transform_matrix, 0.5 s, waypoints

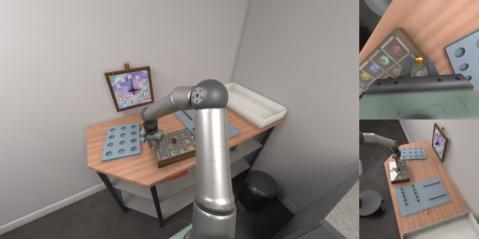R 547 -14 86, 0 0 -100, 63 78 0, 36. Camera 8 109 703, 69 -37 -62, -47 -88 0
matrix: -0.778 0.628 -0.001 0.547 0.628 0.778 0.000 -0.014 0.000 -0.001 -1.000 0.086; gripper: 0.036

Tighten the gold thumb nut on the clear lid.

matrix: -0.999 0.034 0.001 0.546 0.034 0.999 -0.001 -0.013 -0.001 -0.001 -1.000 0.085
